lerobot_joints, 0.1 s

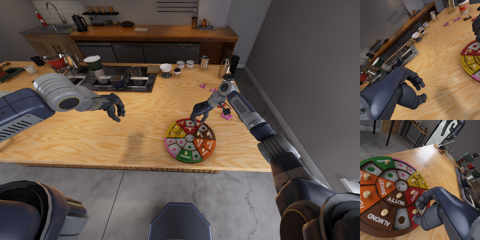R joints 23 62 -57 58 84 -86 -73, 560 -90 997, 3 0 -100, -11 99 0, 20, tips 15 29 124, 24 64 125, 6 64 126, -10 40 66, -22 39 59. L joints 78 100 -79 119 78 -67 45, 446 273 1152, 0 0 -100, -100 1 0, 15, tips 15 -32 125, 24 -62 126, 6 -62 125, -9 -40 66, -21 -39 59. Torso joints 674. Base. Camera 112 3 1532, 65 2 -76, 3 -100 0
{"right_j1.pos": 23.5, "right_j2.pos": 62.4, "right_j3.pos": -57.3, "right_j4.pos": 57.8, "right_j5.pos": 83.9, "right_j6.pos": -86.4, "right_j7.pos": -72.8, "right_grip.pos": 20, "right_thumb_x.pos": 14.7, "right_thumb_y.pos": 29.2, "right_thumb_z.pos": 124.4, "right_index_x.pos": 24.1, "right_index_y.pos": 63.8, "right_index_z.pos": 125.2, "right_middle_x.pos": 6.1, "right_middle_y.pos": 64.0, "right_middle_z.pos": 125.7, "right_ring_x.pos": -9.9, "right_ring_y.pos": 39.9, "right_ring_z.pos": 65.7, "right_little_x.pos": -21.8, "right_little_y.pos": 39.2, "right_little_z.pos": 59.4, "left_j1.pos": 78.5, "left_j2.pos": 99.7, "left_j3.pos": -79.3, "left_j4.pos": 119.0, "left_j5.pos": 78.2, "left_j6.pos": -66.9, "left_j7.pos": 45.5, "left_grip.pos": 16, "left_thumb_x.pos": 15.4, "left_thumb_y.pos": -31.7, "left_thumb_z.pos": 124.5, "left_index_x.pos": 23.5, "left_index_y.pos": -61.6, "left_index_z.pos": 125.6, "left_middle_x.pos": 6.1, "left_middle_y.pos": -61.5, "left_middle_z.pos": 125.3, "left_ring_x.pos": -9.5, "left_ring_y.pos": -40.2, "left_ring_z.pos": 65.8, "left_little_x.pos": -21.3, "left_little_y.pos": -38.7, "left_little_z.pos": 59.4, "t1.pos": 674.3, "forward.pos": 0.0, "left.pos": 0.0, "turn_left.pos": 0.0}

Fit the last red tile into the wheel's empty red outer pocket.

{"right_j1.pos": 24.4, "right_j2.pos": 63.4, "right_j3.pos": -56.4, "right_j4.pos": 60.2, "right_j5.pos": 83.5, "right_j6.pos": -86.7, "right_j7.pos": -69.0, "right_grip.pos": 21, "right_thumb_x.pos": 14.8, "right_thumb_y.pos": 28.8, "right_thumb_z.pos": 124.4, "right_index_x.pos": 24.1, "right_index_y.pos": 64.0, "right_index_z.pos": 125.2, "right_middle_x.pos": 6.1, "right_middle_y.pos": 64.4, "right_middle_z.pos": 125.7, "right_ring_x.pos": -9.9, "right_ring_y.pos": 39.9, "right_ring_z.pos": 66.0, "right_little_x.pos": -20.7, "right_little_y.pos": 39.2, "right_little_z.pos": 59.8, "left_j1.pos": 78.5, "left_j2.pos": 99.7, "left_j3.pos": -79.2, "left_j4.pos": 119.0, "left_j5.pos": 78.2, "left_j6.pos": -66.9, "left_j7.pos": 45.5, "left_grip.pos": 15, "left_thumb_x.pos": 15.3, "left_thumb_y.pos": -31.7, "left_thumb_z.pos": 124.6, "left_index_x.pos": 24.0, "left_index_y.pos": -62.0, "left_index_z.pos": 125.6, "left_middle_x.pos": 6.0, "left_middle_y.pos": -61.2, "left_middle_z.pos": 125.3, "left_ring_x.pos": -9.5, "left_ring_y.pos": -40.2, "left_ring_z.pos": 65.8, "left_little_x.pos": -21.2, "left_little_y.pos": -38.7, "left_little_z.pos": 59.5, "t1.pos": 674.2, "forward.pos": -0.1, "left.pos": -0.1, "turn_left.pos": 0.0}
